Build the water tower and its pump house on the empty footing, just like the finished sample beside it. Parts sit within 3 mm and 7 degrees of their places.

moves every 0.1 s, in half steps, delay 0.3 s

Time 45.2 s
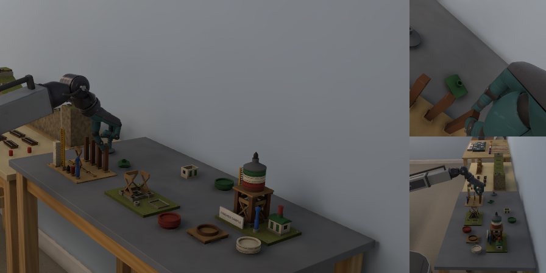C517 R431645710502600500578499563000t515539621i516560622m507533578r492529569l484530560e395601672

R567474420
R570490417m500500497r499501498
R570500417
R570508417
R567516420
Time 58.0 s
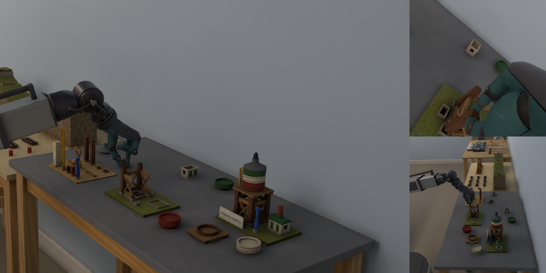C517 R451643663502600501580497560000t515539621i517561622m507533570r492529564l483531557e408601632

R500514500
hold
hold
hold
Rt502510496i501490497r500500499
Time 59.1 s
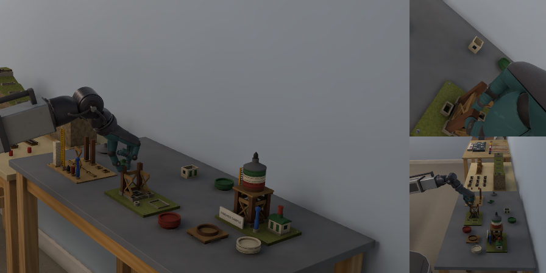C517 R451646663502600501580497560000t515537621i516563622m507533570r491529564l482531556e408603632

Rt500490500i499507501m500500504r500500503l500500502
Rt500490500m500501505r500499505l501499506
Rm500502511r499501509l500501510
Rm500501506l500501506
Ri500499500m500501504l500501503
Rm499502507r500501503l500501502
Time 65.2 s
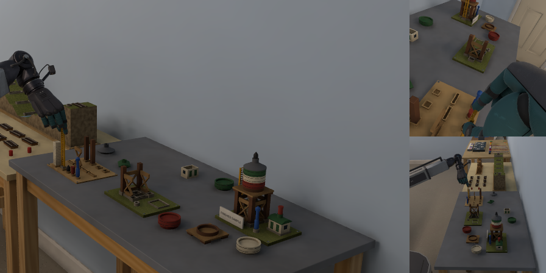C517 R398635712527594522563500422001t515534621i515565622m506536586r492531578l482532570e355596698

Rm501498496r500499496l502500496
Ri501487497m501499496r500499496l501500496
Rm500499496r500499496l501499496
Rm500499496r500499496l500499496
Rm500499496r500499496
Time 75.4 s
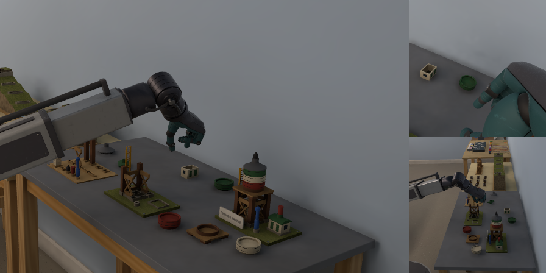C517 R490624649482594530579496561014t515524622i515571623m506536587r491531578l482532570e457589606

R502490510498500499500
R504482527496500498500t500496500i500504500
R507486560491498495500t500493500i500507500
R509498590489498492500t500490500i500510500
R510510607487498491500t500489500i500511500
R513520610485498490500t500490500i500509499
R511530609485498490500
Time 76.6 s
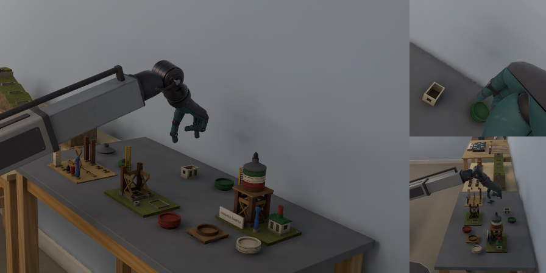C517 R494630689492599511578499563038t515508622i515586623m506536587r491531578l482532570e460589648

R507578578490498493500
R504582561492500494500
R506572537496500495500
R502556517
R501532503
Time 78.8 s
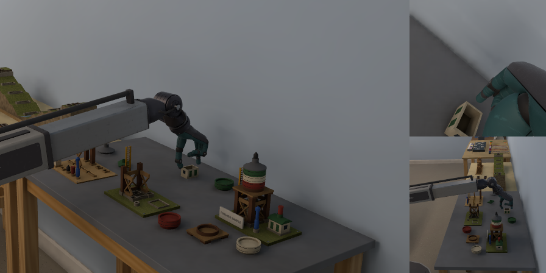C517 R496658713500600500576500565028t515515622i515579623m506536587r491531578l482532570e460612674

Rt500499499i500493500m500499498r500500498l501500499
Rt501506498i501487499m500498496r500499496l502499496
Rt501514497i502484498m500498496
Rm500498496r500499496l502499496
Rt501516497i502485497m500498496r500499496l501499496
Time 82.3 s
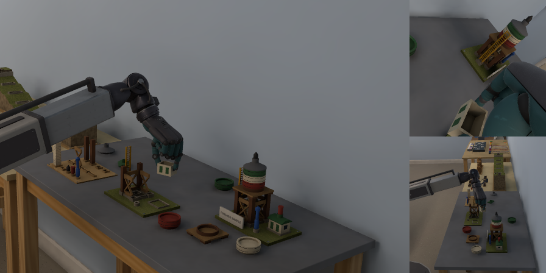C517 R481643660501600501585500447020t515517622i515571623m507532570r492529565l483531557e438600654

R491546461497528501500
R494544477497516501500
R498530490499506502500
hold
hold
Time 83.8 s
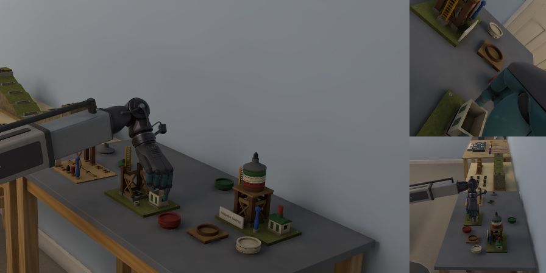C517 R478659648500600500564500423020t515517622i515571623m507532570r492529565l483531557e439612650

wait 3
R502502501
hold
hold
Rt500508499i501492499
Rt501500500i501500500r500500501
Rt500499500i500501500r500500501
Rr500500499
Rt500499500i499500500r500500499
Rt500499500i500501500
Rt500495500i500505500m500500501r499500500
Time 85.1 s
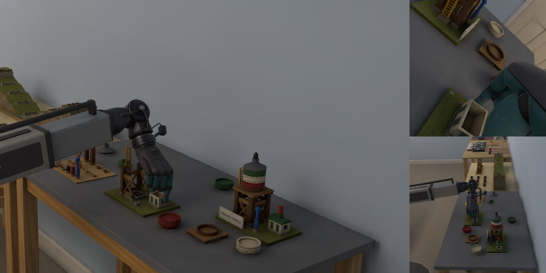C517 R478660648500600500564500423022t515515622i515573623m507532570r492529566l483531557e439613650

Rt500492500i500511500m500500503r499501505l499500502
Rt500495500i500510500m500501511r500501506l499500509
Rt500499500m500502512l499500506
Rm500502511r500501503l500500507
Ri500501500m499503507r500501503l500500505
Rt500501500r500501503
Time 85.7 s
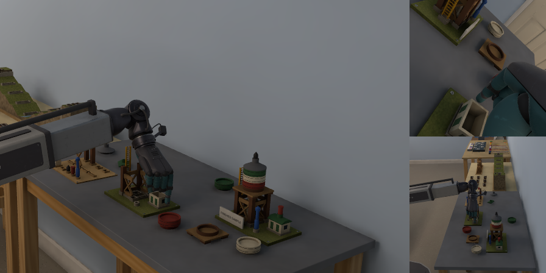C517 R478660648500600500564500423035t515508622i515583623m507533577r492529571l482531562e439614650

Rr500501503l500501503
Rm500501501r499501503l500501502
Rl500501502
Rl500501502
Rl500501502
hold
R502490501t500496500i500504499
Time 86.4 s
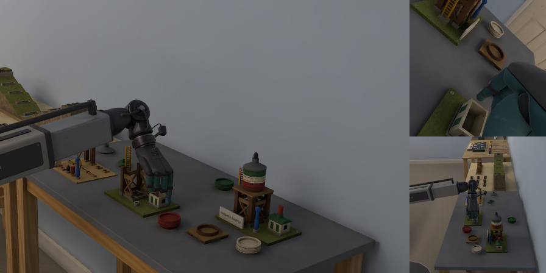C517 R478660648500600500564500423036t515510622i515585623m506536586r491532578l482532570e439614650

R502474501t500495500i500505499
R500448504500498500500
R498420508500494500500
R493404517500484500500
R490406528500472500500
R485418537500466500500
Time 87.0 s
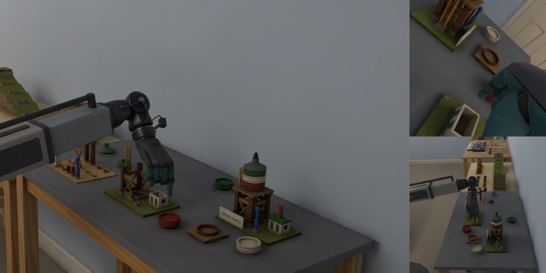C517 R478652649500600500564500424043t515505622i515590622m506536586r491532578l482532570e439609650

R485434542500464500500
R485448542500462500500
R485458542500462500500
R484466539500462500500
R486472540502462501500
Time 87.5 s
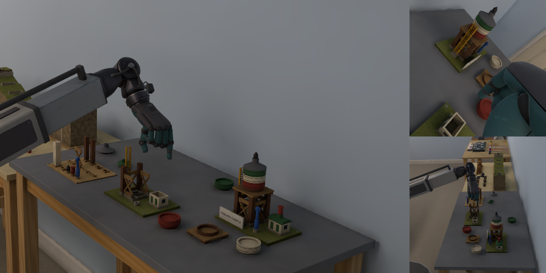C517 R473629658500600500585500447043t515505622i515590622m506536586r491532578l482532570e432587653

R486476540502462501500
R486480540503462499500
R484484539501462498500
R484486539500464500500
R485488542502462501500
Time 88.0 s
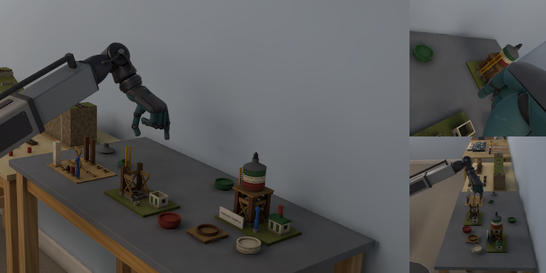C517 R469621669500600500598500479043t515505622i515590622m506536586r491532578l482532570e426581654

R486490540502462501500
R484492539502464501500
R486494540500464500500
R486496540500462500500
R486498540502462501500
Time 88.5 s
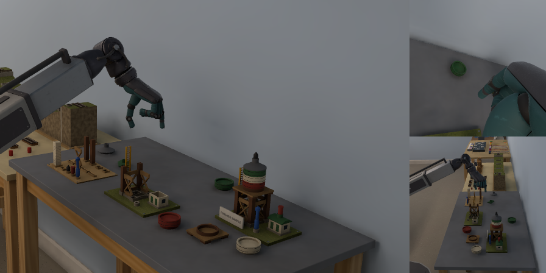C517 R464618680500600500599500513043t515505622i515590622m506536586r491532578l482532570e423578655

R484500539502462501500
R486504540502462501500
R486506540502462501500
R486506540502462501500
R485506537502464501500
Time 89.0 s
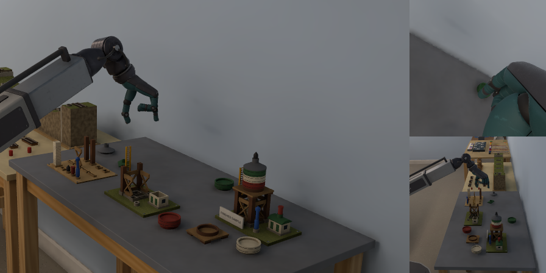C517 R460617690500600500589500546043t515505622i515590622m506536586r491532578l481532570e422578657

R484508539502464501500
R486510540500462500500
R486514540500462500500
R486516540502462501500
R484518539502462501500
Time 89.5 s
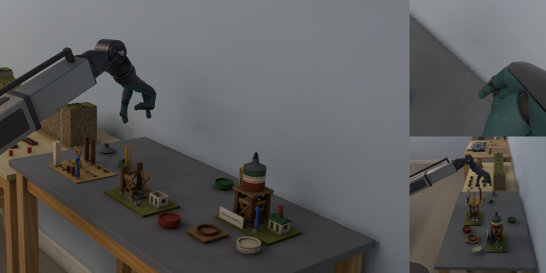C517 R456620701501600500567500574043t515505622i515590622m506536586r491532578l481532570e425579660

R485520537502464501500
R486524540502462501500
R486528540502462501500
R486530540500462500500
R484534539499464502500
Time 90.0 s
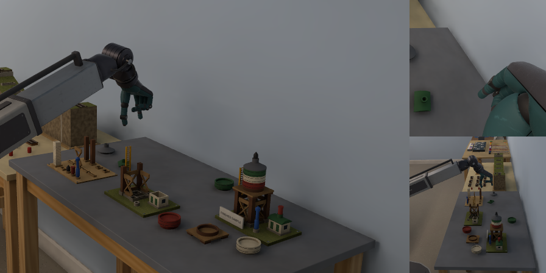C517 R452624711501600500541500591043t515505622i515590622m506536586r491532578l481532570e428582665

R484542539501464503500
R487550538502462501500
R487560538500462500500
R486574536500466500500
R489590530502472501500
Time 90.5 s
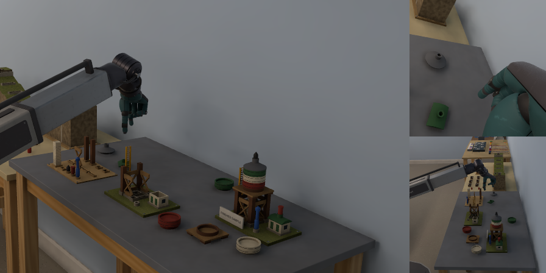C517 R447635723501600500504500600043t515505622i515590622m506536586r491532578l481532570e434592676

R493588521502480501500
R496570512499488502500
R498542504
R500518500
hold
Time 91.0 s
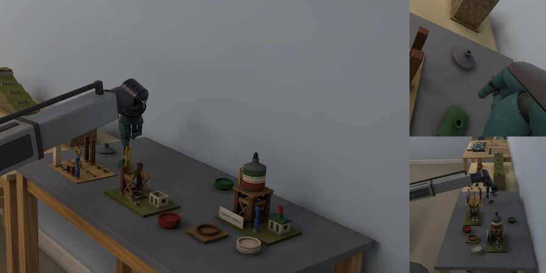C517 R444656730500600499481501598043t515505622i515590622m506536586r491532578l481532570e438610684

hold
hold
hold
R503498499
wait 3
R501498498
hold
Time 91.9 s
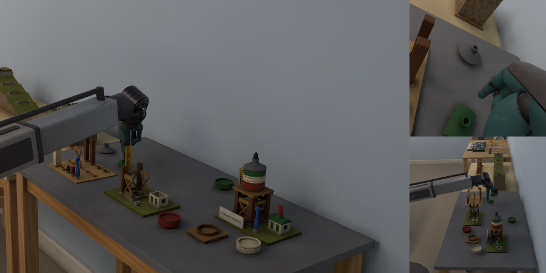C517 R444658730500600499481501598043t515505622i515590622m506536586r491532578l481532570e438612684

hold
R501510498t500503500i500488501
R502522496503500499500t500506500i500486501
R502526496t500509500
R502522496t500509500
R501516498t500507500
R503512499t500506500i499500500
R502508501t500498500i500494500r500499499l501500500
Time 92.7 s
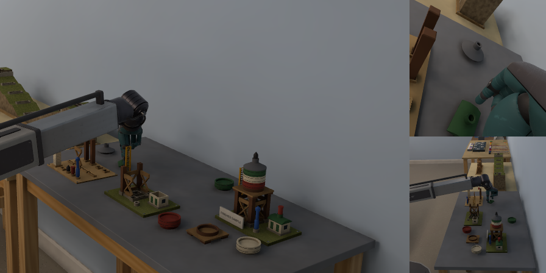C517 R444663730500600500481500598030t515512622i515577623m506536586r491532578l481532570e437616683

Rt500501499i501489499m500499497r500499496l501500498
R501500498m500498496l501499496
Rt501504499i501491499m500498496r501499496l501499496
Rt500503500m500498496r500499496l501499497
Rt500504500i500496500m500499496r500499496l501500497
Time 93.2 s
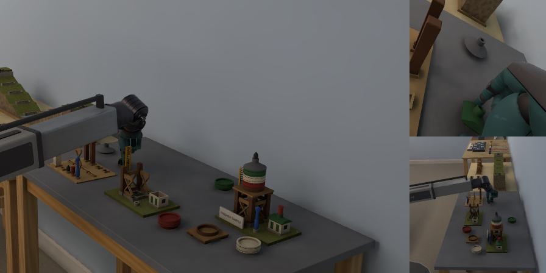C517 R444665730501600501481500598021t515517622i516570623m506536585r491531577l482532569e437618683

Ri500497500m501499496r500499496l501500497
Rt500502500m501499496r500499496l501500497
Ri500499500l501500499
Ri499510501m499500500r500500499l501500501
Rt500499500m499501502l501500502
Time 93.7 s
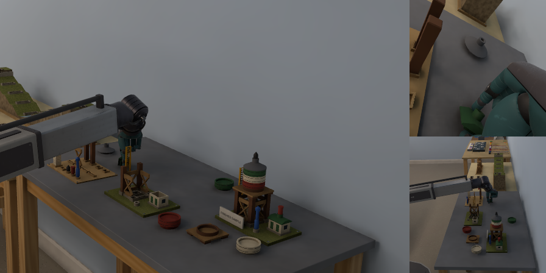C517 R444665730501600501481500598012t515521621i516563622m506534579r492530572l483531563e437618683

Rt499495501i499513501m500501503r500501502l500500502
Rt500487501i500516499m500502507r500501503l500501506
Rt500482500i500519498m500502507r499502505
Ri500515498m500501505r500501503l500501504
Ri500508499m500501503r500501503
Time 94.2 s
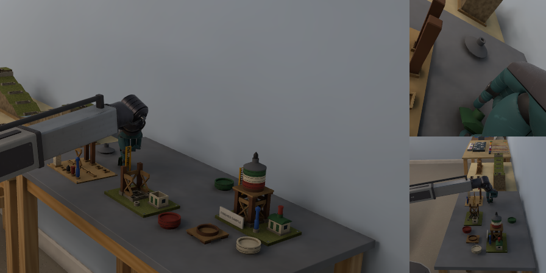C517 R444665730501600500481500598021t515519622i515575623m507534579r492530572l483531563e437618683

Rr500500502l500501502
Rl500501502
Rl500501502
R501500498
R502500496
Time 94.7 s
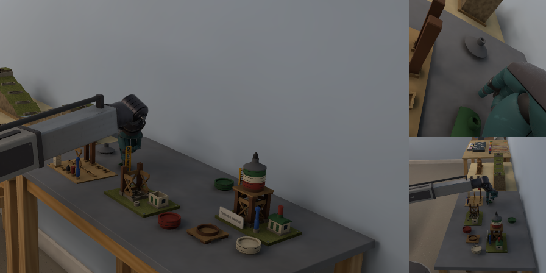C517 R444665730501600500481500598047t515503622i515593622m507536586r492531577l482532569e437618683

R504500493l500500501
R504500493
R502500492
R503500490
R503498490
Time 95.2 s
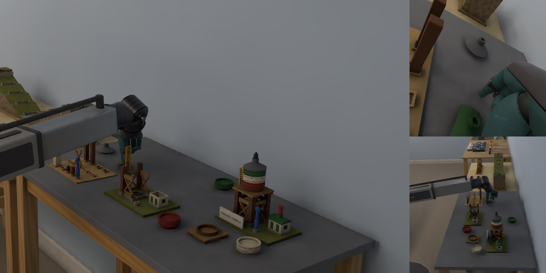C517 R444665729501600501481500598047t515503622i515593622m507536586r491531578l482532570e438618682

R505498491
R505500491
R502500492
R501500494
R503500495
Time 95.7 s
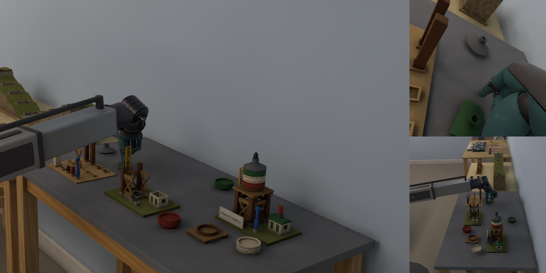C517 R444665727501600501481500598047t515503622i515593622m507536586r491531578l482532570e438618680

hold
hold
hold
R500500500500498500500t500503500i500497500
Rt500506500i500493501
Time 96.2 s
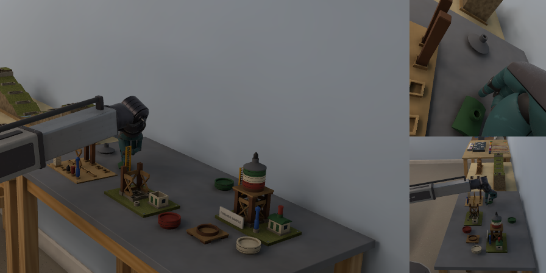C517 R445665725501600500481500598047t515503622i515593622m507536586r491531578l482532570e438618679

R500500500500498500500t500509500i500491501
Rt500510500i500492501
Rt500508500i500492500
Rt500506500i500492500
Rt500504500
Rt500498500
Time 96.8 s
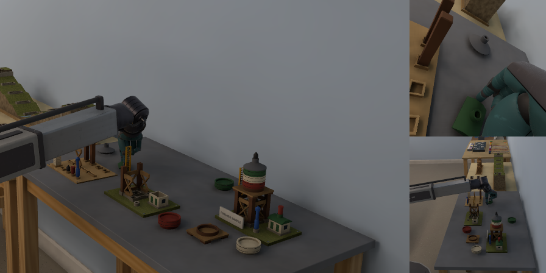C517 R444665726501600500479500598030t515514622i515581623m507536586r491531578l482532570e438618679

Rt500501500i500492500m500500498r500499498l501500499
Rt501507499i501486499m500498496r500499496l501499496
Rt501512498i501486499m500498496l502499496
Rt501514498i502485498m500498496r500499496l502499496
Rt501517497i502484498m500498496r500499496l502500496
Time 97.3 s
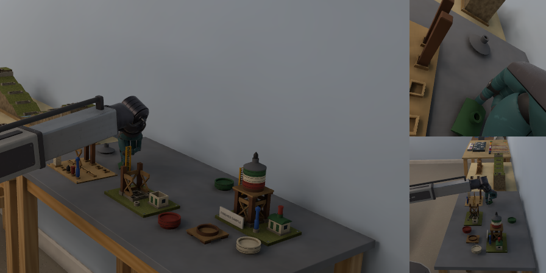C517 R444665726501600500479500598026t515514622i515575623m507535585r492531577l482532568e438618679

Rm500499496r500499496l501499496
Rt501514498i501484498m500499496r500499496l501499496
Rt501513498i501485498m500499496r500499496l500499496
Rt500510498i500488498m500499496r500499496
R501484498t500508499i501491499m500499496r500499496
